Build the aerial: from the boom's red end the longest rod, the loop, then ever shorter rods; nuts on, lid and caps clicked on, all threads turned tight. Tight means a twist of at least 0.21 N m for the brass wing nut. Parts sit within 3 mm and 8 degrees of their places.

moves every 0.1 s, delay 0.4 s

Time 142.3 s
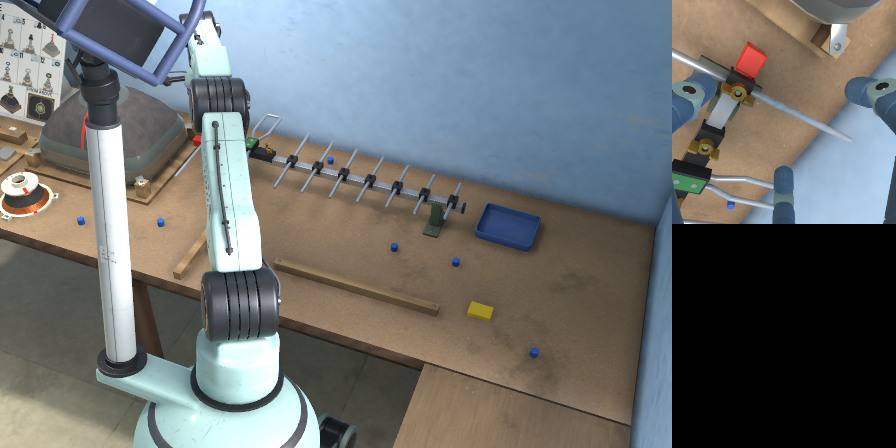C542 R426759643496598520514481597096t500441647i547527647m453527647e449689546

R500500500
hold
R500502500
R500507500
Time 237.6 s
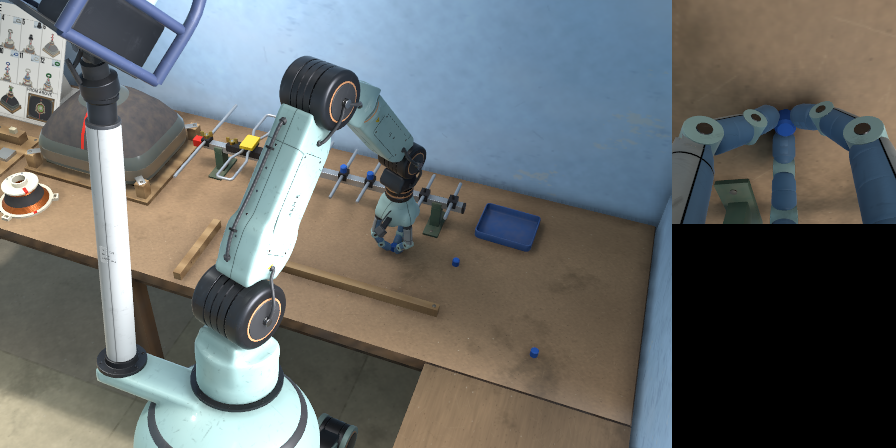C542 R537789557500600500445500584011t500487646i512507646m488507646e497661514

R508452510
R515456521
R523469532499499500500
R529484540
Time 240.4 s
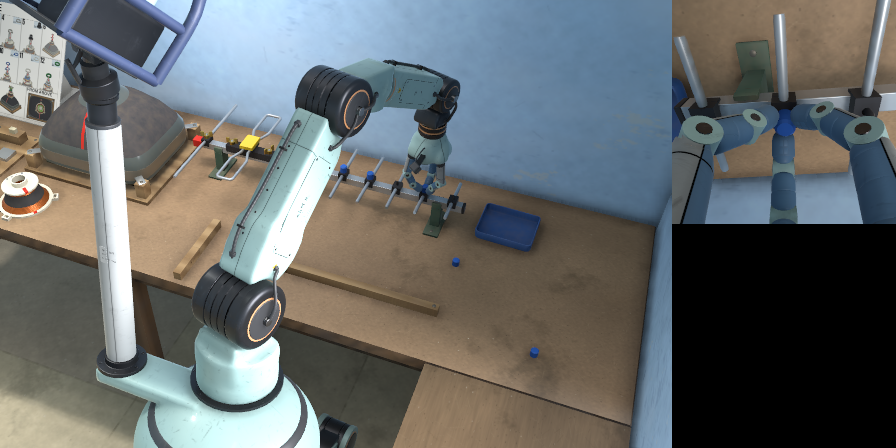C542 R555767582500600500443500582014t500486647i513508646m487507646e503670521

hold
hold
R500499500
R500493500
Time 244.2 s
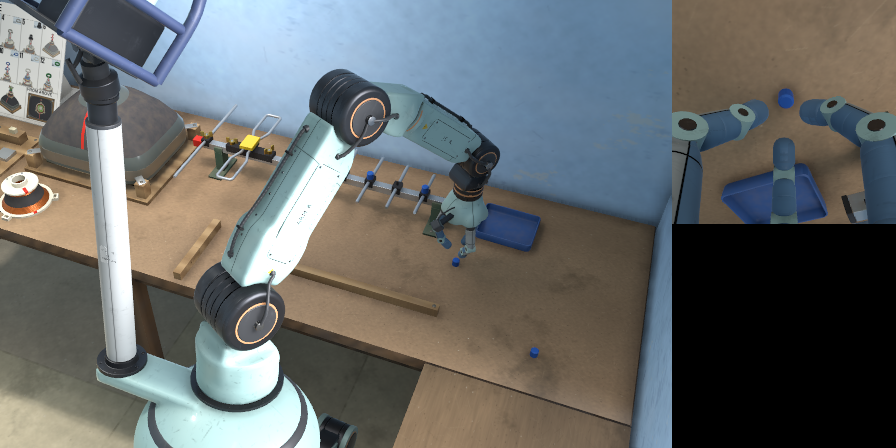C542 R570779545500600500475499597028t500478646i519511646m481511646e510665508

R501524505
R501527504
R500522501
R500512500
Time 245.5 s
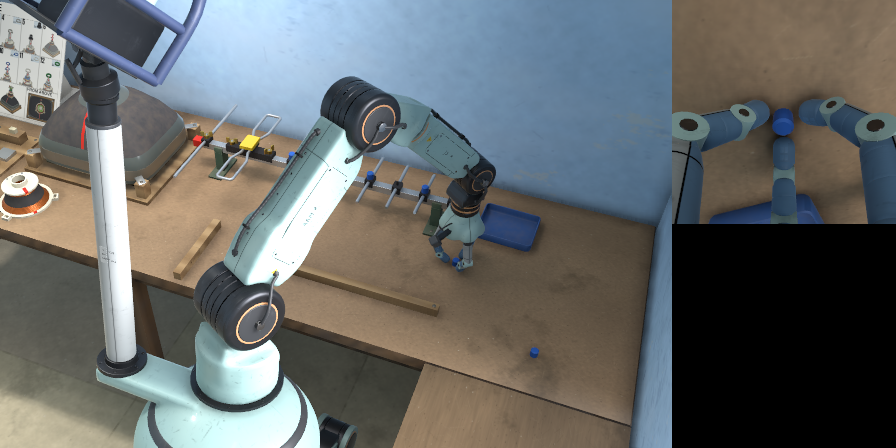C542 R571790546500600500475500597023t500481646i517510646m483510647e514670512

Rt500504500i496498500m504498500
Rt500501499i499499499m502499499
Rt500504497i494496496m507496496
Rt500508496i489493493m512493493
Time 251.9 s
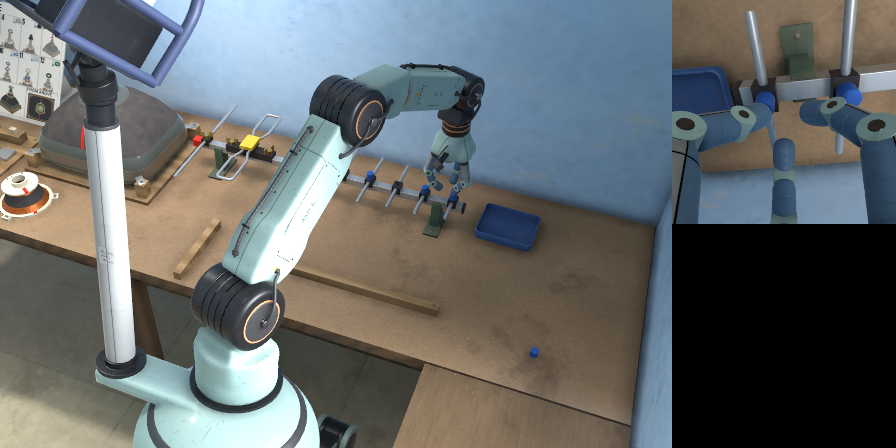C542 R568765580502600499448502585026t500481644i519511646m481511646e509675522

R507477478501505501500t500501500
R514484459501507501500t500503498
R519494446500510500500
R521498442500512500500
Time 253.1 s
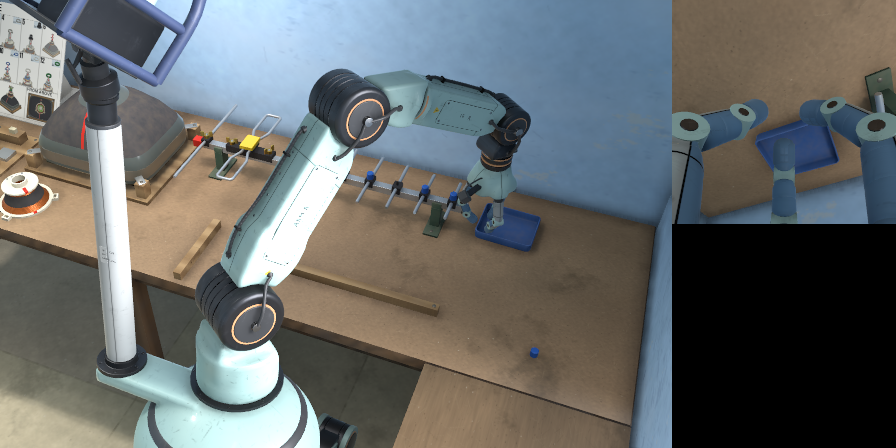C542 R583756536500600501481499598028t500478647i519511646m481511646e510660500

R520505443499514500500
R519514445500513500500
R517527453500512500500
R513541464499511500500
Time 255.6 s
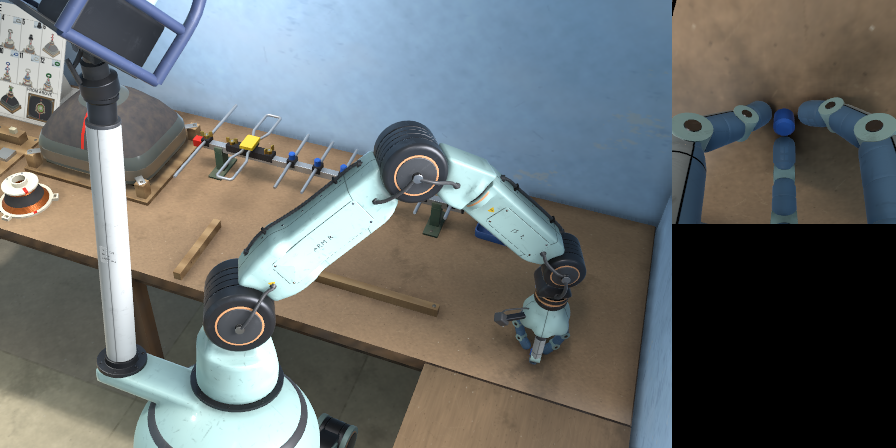C542 R602790484500600500531500595022t500482646i517510646m483510646e533674486

Rt500501500i499500500m501499500
Rt500503498i494497497m506496497
Rt500507495i489494493m511493493
R500499500t500510494i487492492m513492492
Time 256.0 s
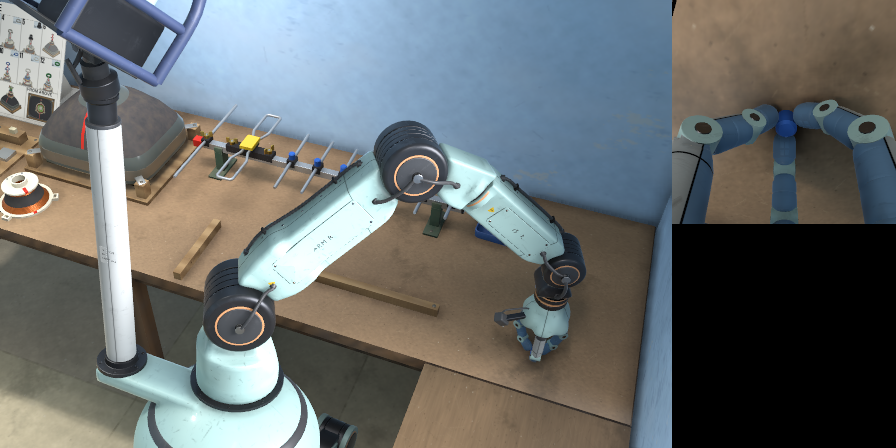C542 R602790484500600500531500595014t500487647i514508646m487508647e533674486

R500489500
R500476500
R499463501500497500500
R497453504500494500500
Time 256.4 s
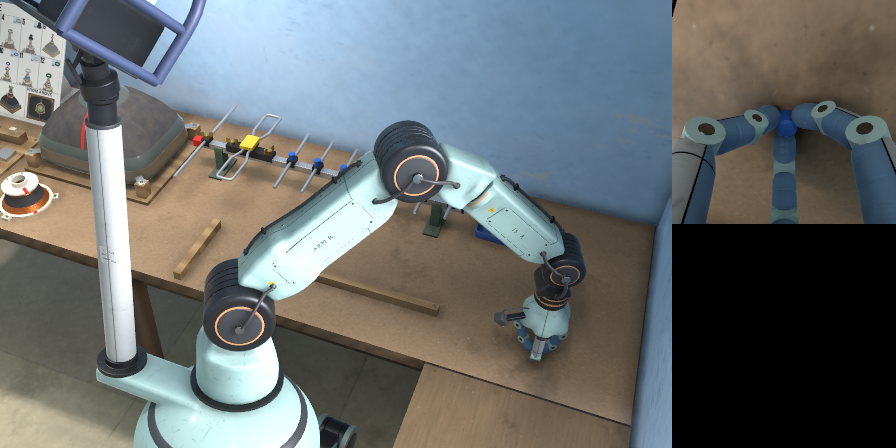C542 R602790484500600500531500595011t500488646i513507646m488507646e533674486

R492449513500491500500
R485450525500489500500
R477462538500487500500
R471477547500486501500
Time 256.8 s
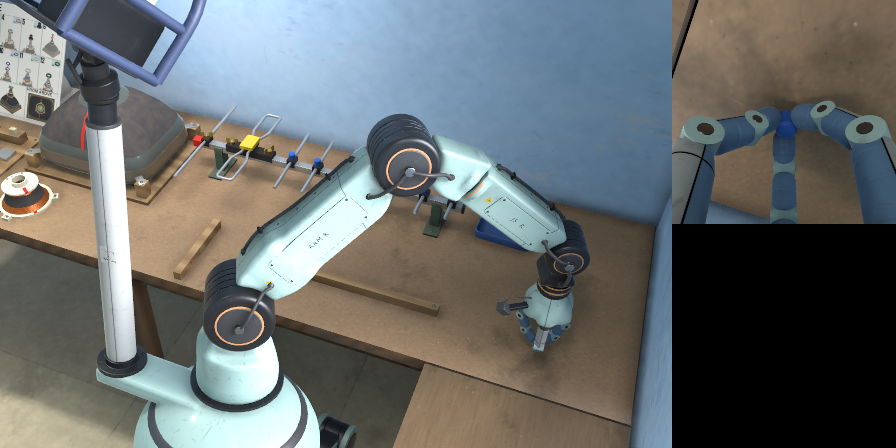C542 R602780484500600500530500596010t500489646i513507646m488507646e529669485

R469490552500485501500
R468497553500484501500
R468500554500484500500
R468501555501484500500
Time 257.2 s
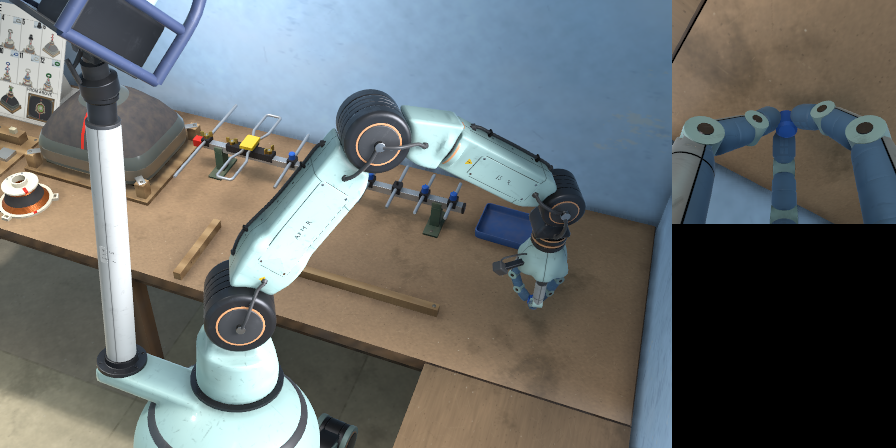C542 R594759497501600500511500599010t500489646i513507646m489507646e513658490

R467500555501483501500
R467500554500482501500
R468500553500483500500
R467500554501484500500
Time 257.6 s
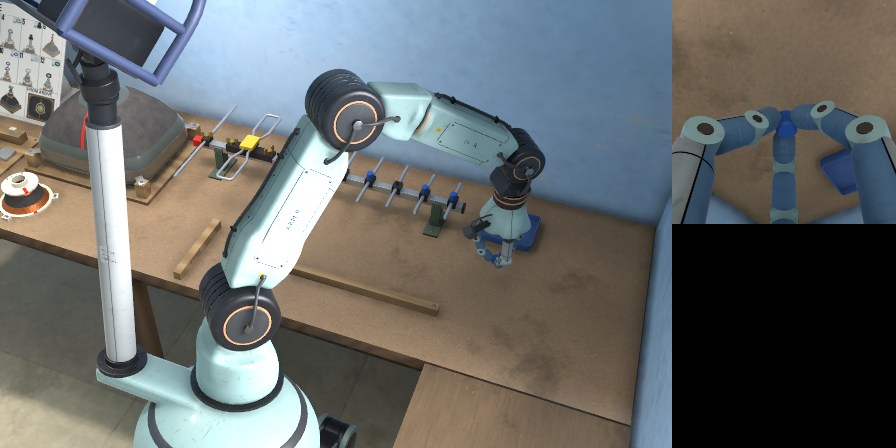C542 R580757521501600499487501599010t500489646i513507646m489507646e504656497

R468500554501484501500
R468500554501485501500
R468501554501486500500
R468501553501487500500
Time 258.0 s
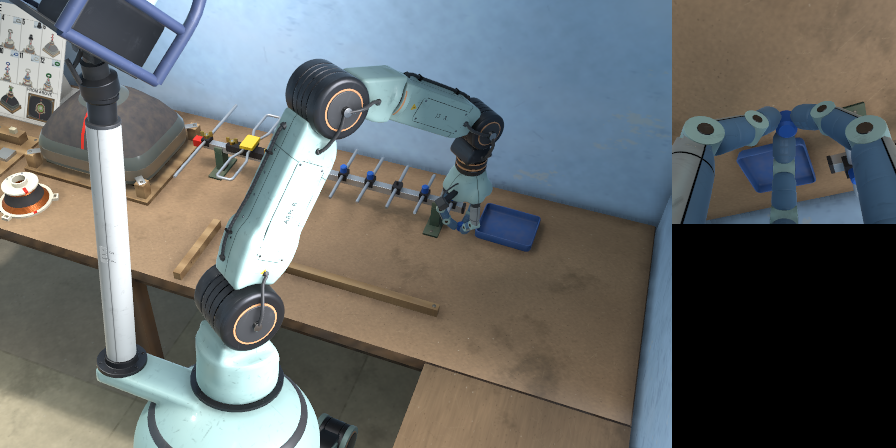C542 R566757545501600499462501592010t500489646i513507646m489507646e499656503

R468504553500488501500
R472509548500490501500
R480515534501494500500m512494493
R489518518501497500500
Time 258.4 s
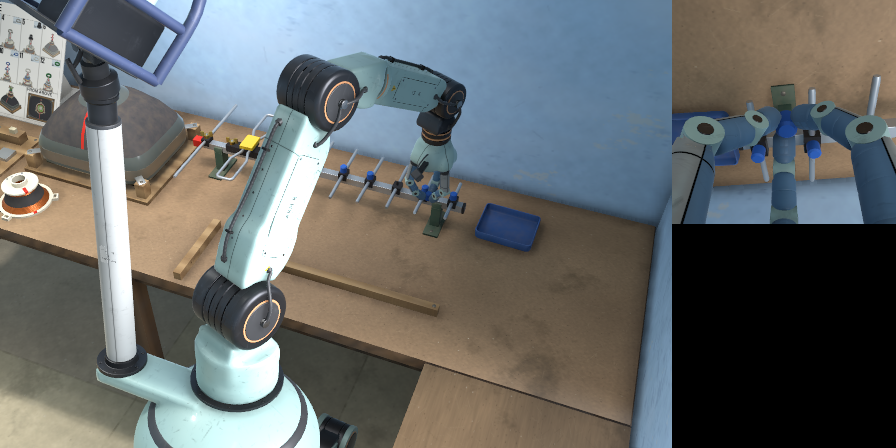C542 R553757566501600500444501583010t500489646i513507646m489507646e497658509

R496512507
hold
hold
hold
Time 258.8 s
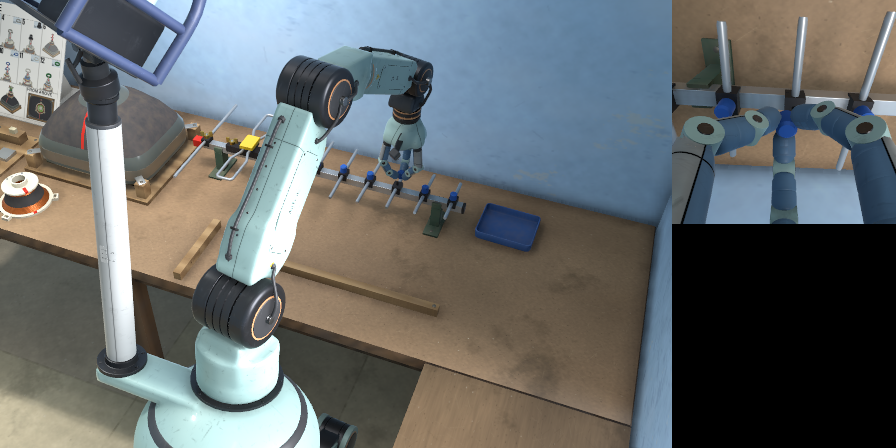C542 R541761586501600499432501574010t500489646i513507646m489507646e495665520

hold
hold
R501502500
R502503500
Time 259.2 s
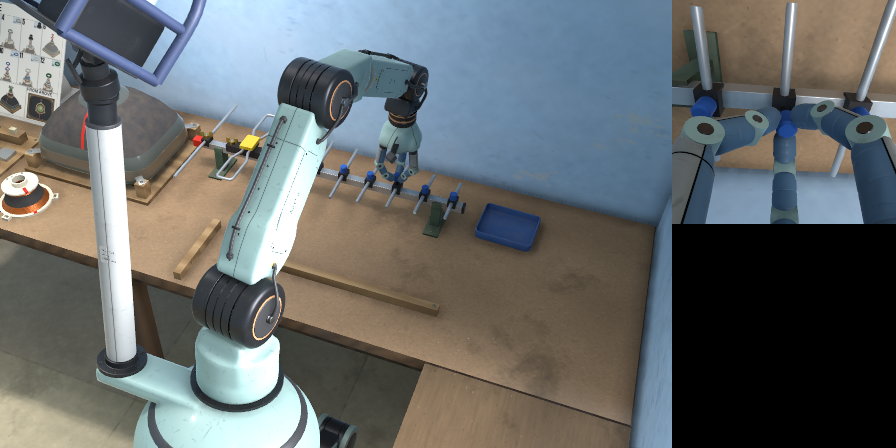C542 R540764588500600500431500573010t500489646i513507646m489507646e496666521

R502505500
R501506500
R500506500
R500505500
R500504500
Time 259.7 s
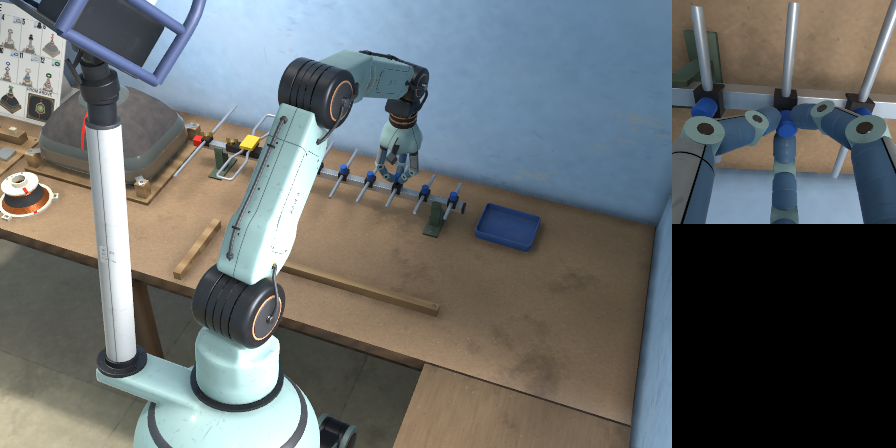C542 R540765588500600500432500573010t500489646i513507646m489507646e496667521

R500502500
hold
hold
Rt500505498i493497497m506496497
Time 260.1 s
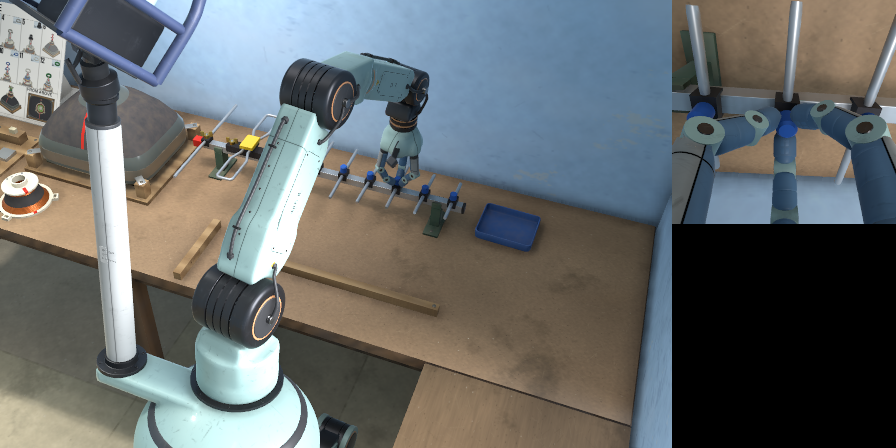C542 R540768588500600500432500573010t500489646i513507646m489507645e497667522

Rt500501500i499500500m501500500
Rt500498500i502501500m498501500
Rt500496500i503502500m497502500
Rt500492500i505503500m494503500
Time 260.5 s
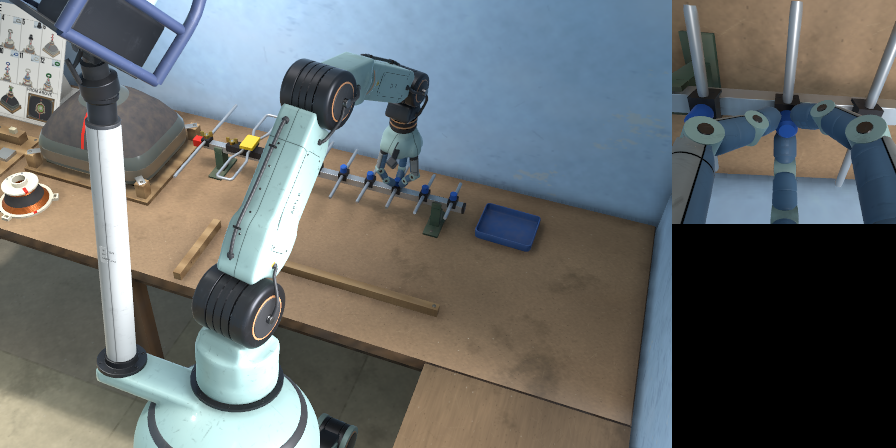C542 R540768588500600500432500573010t500489646i513507646m489507645e497668522

Rt500491500i506504500m493503500
Rt500494501i503502501m495502501
hold
hold
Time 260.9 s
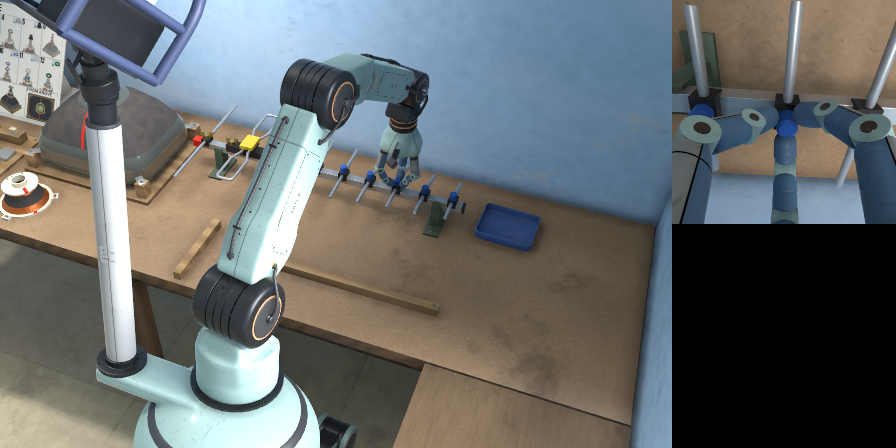C542 R540768588500600500432500573018t500484646i516509646m486509646e497668522

R500499500i499500500
R500494500
R500486500
R497484503
R491489509
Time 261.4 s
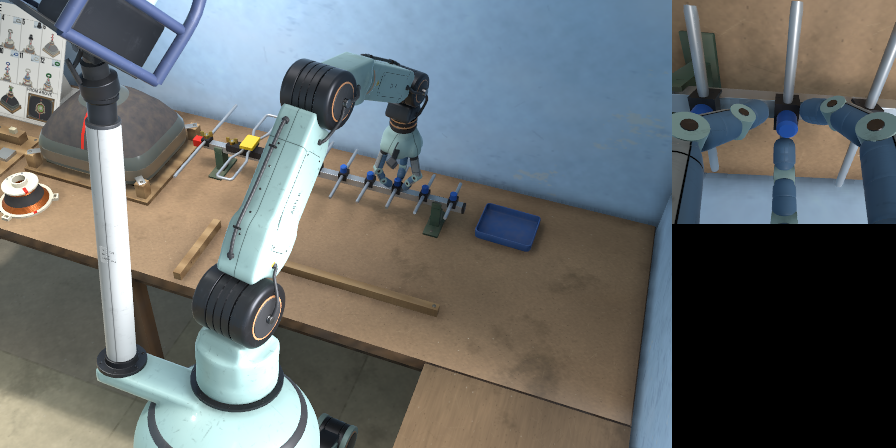C542 R540768588500600500432500573028t500478647i520511647m481511647e497668522

R488497511
R491505508500499500500
R496510504
R498511502
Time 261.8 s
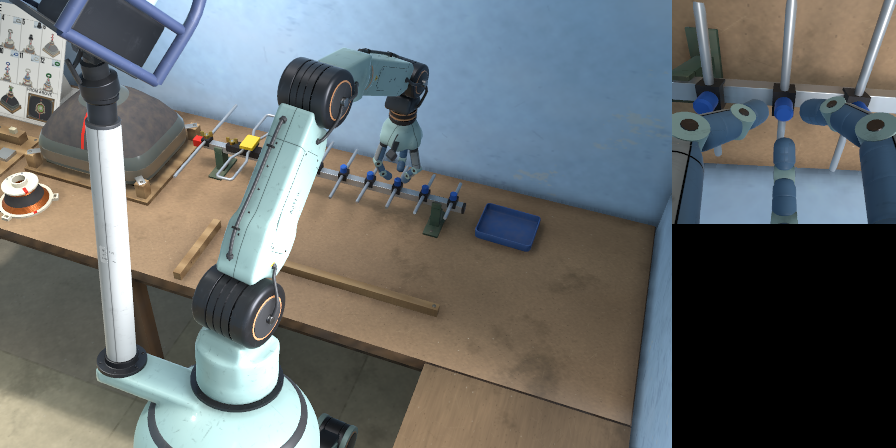C542 R539762590500600500432500573028t500478647i519511647m481511647e495666521

R499513501t500499500
R499517501
R499518502
Rt500497503
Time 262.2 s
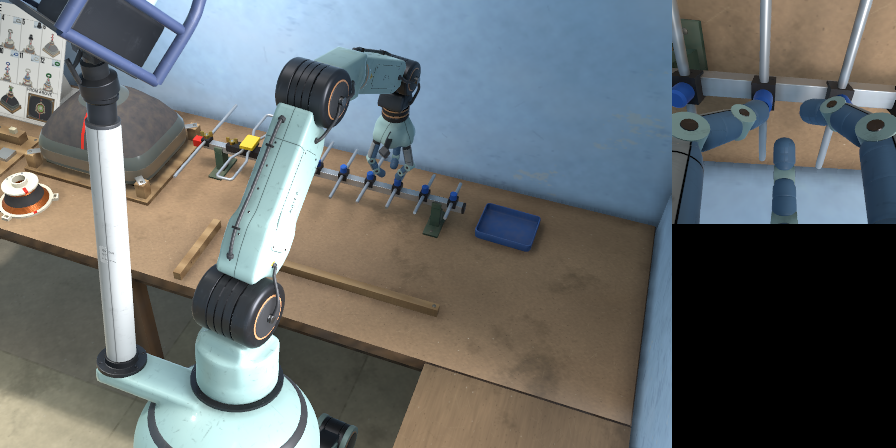C542 R536764592501600500431501572028t500479646i519511647m481511647e495667523

hold
Rt500496505
Rt500495505
R498511503t500480505i511506500m489506500
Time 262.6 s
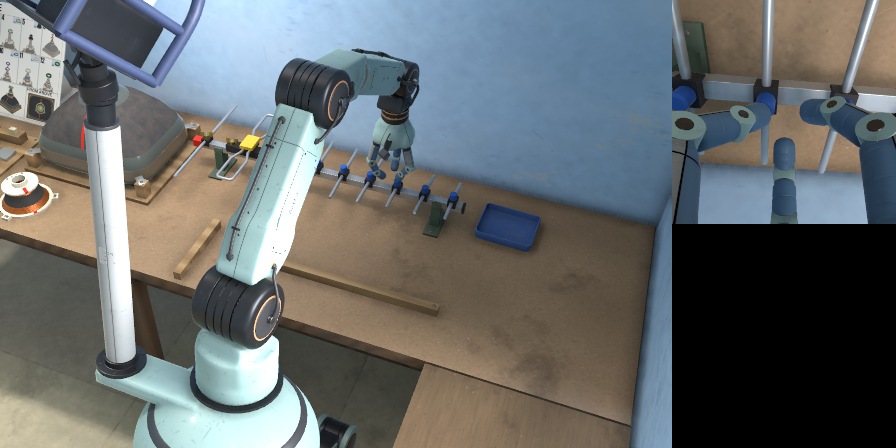C542 R537765591502600499431502573026t500481644i519511647m481511647e495668523

R498501503t500464503i521512500m479512500
R499486501t500458501i521512500m479512500
R501468499t500468499
R499456499t500497498
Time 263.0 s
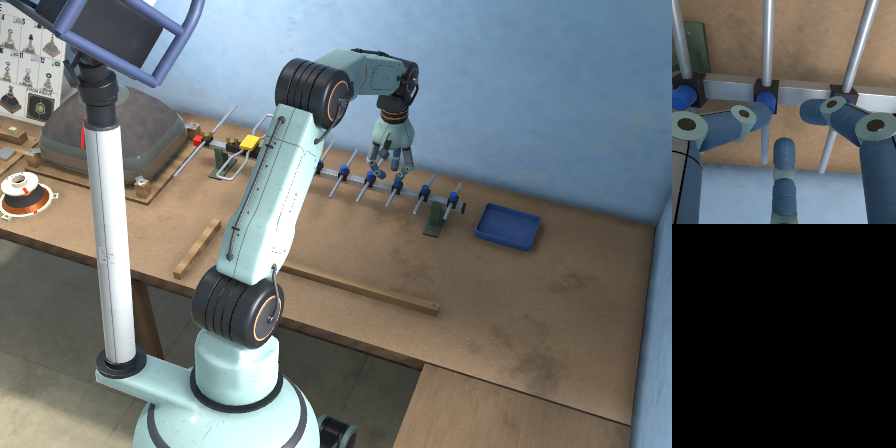C542 R536765591503600499431503573027t500480645i519511647m481511647e495668524

R499454499t500510500
R497457495
R493459487t500506500
R486467477500503501500t500503500
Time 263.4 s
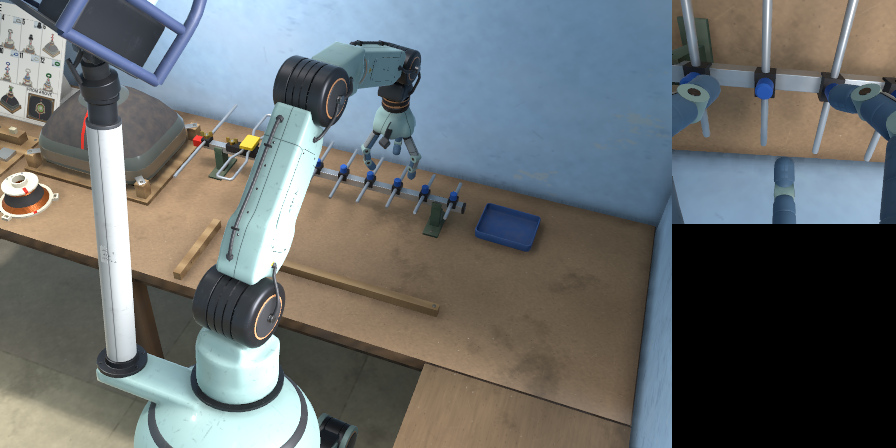C542 R536753592501600500431501572086t500440646i540523647m460524647e493664520

R479479466500509501500
R476490458500513500500
R475497456499515500500
R477502461499513500500
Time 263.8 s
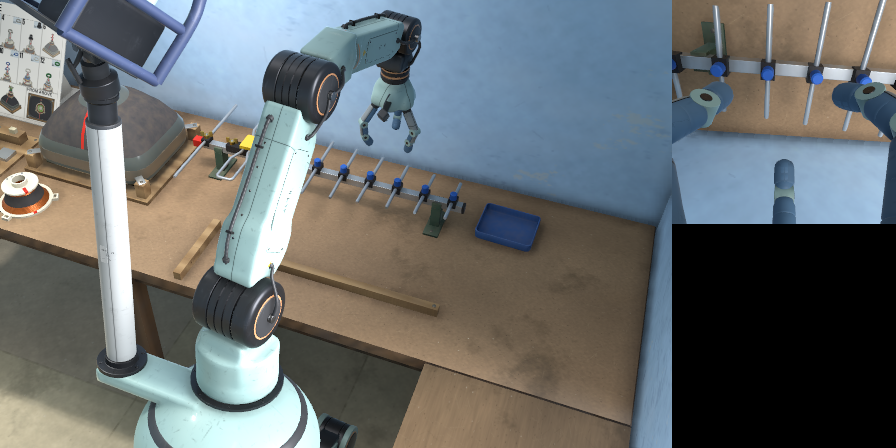C542 R534737588501600500432500573080t500451647i541524647m459524647e490660515

R484506473499508500500
R491506484499505501500
R496504494
hold
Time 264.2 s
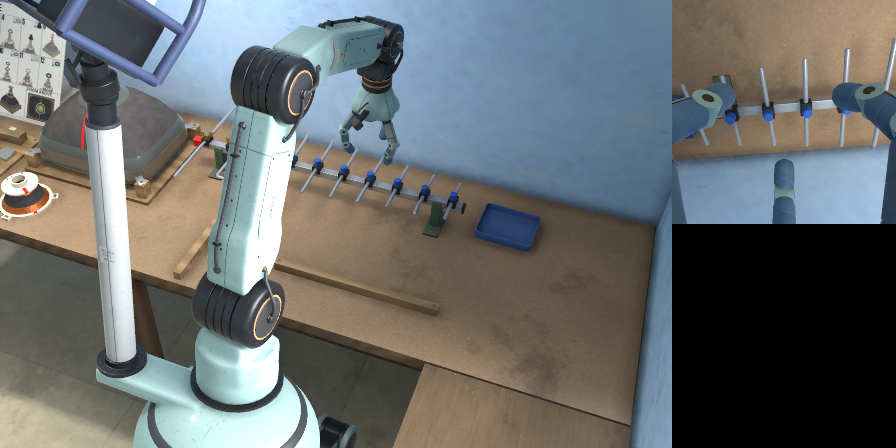C542 R522733568501600501449500586079t500452647i541524647m459524647e478647495

R500500500
hold
hold
hold
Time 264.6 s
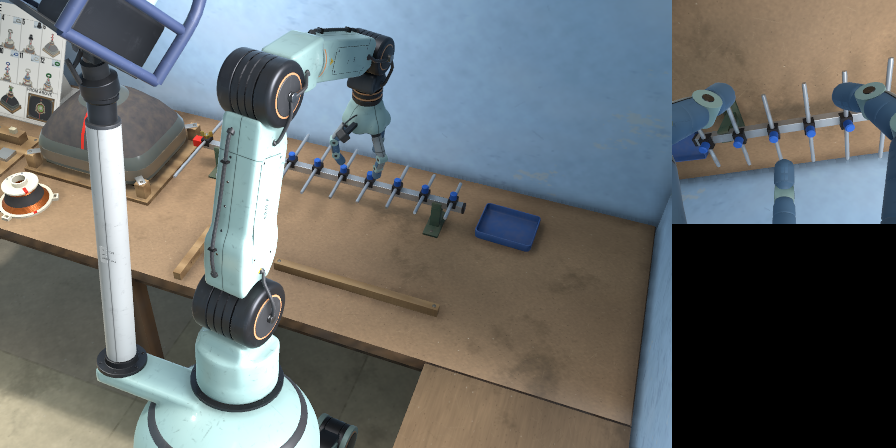C542 R519735564500600500453500588079t500452647i541524647m459524647e477645492

hold
hold
hold
hold
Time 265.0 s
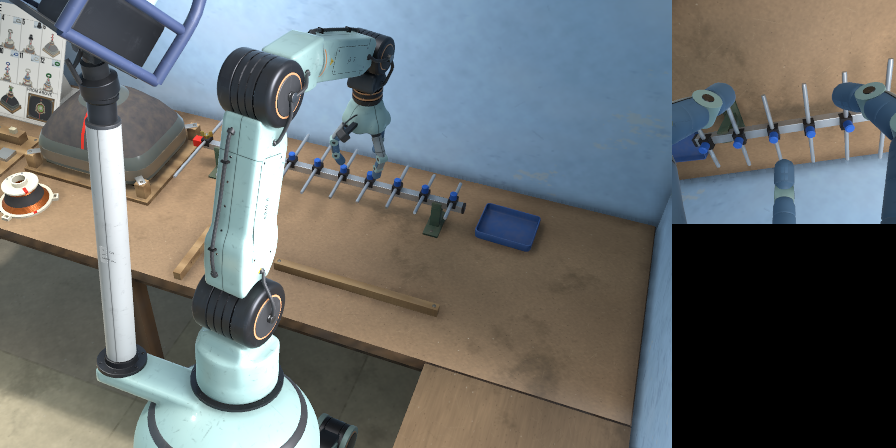C542 R519735564500600500453500588079t500452647i541524647m459524647e477645492

hold
hold
hold
hold
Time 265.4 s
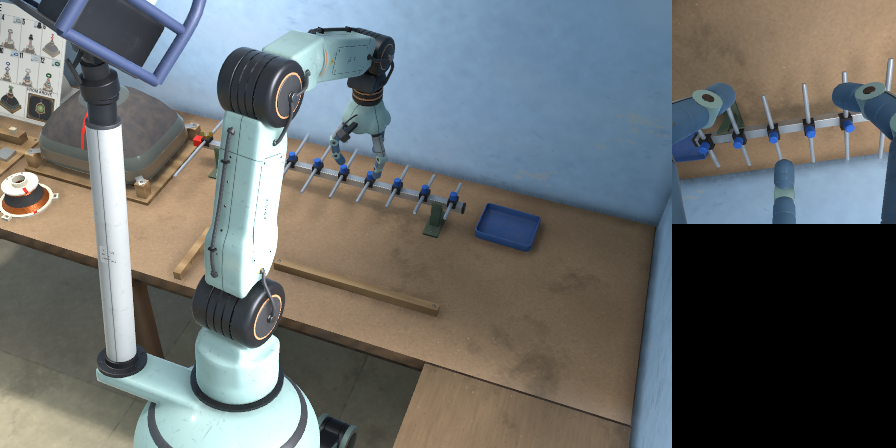C542 R519735564500600500453500588079t500452647i541524647m459524647e477645492

done
